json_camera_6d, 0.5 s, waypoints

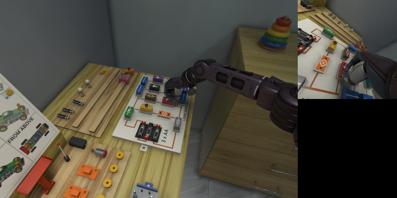R 89 -1 742, -3 71 70, -85 -39 36, 0, tips 14 31 101, 15 42 100, 6 37 60, -9 34 54, -18 33 48. Base. Camera 568, 2 -72 -70
{"arm": {"position": [0.089, -0.001, 0.742], "rotation": [-0.530, 0.583, -0.616, -0.848, -0.386, 0.364], "gripper": 0.000, "thumb": [0.014, 0.031, 0.101], "index": [0.015, 0.042, 0.100], "middle": [0.006, 0.037, 0.060], "ring": [-0.009, 0.034, 0.054], "little": [-0.018, 0.033, 0.048]}, "base": [0.000, 0.000, 0.000]}

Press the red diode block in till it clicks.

{"arm": {"position": [0.090, -0.017, 0.735], "rotation": [-0.473, 0.636, -0.609, -0.881, -0.349, 0.319], "gripper": 0.027, "thumb": [0.013, 0.012, 0.105], "index": [0.012, 0.065, 0.106], "middle": [0.005, 0.037, 0.062], "ring": [-0.008, 0.034, 0.056], "little": [-0.017, 0.033, 0.050]}, "base": [0.000, 0.000, 0.002]}
